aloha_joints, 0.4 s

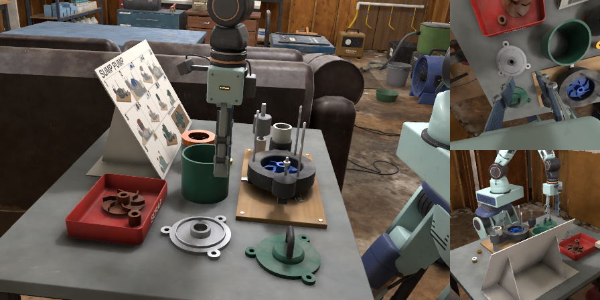R joints -27 31 -36 109 24 48 -11, 492 -21 140, 0 -1 -100, -18 -98 1, 56. Torso joints 373. Base. Camera 572 711 481, -10 -91 -40, -99 9 5
[-0.465, 0.542, -0.635, 1.895, 0.411, 0.838, -0.197, 0.40, 0.373, 0.000, 0.000, 0.000]

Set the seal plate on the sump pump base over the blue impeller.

[-0.449, 0.736, -0.548, 1.790, 0.526, 0.757, -0.189, 0.40, 0.372, 0.000, 0.000, 0.000]
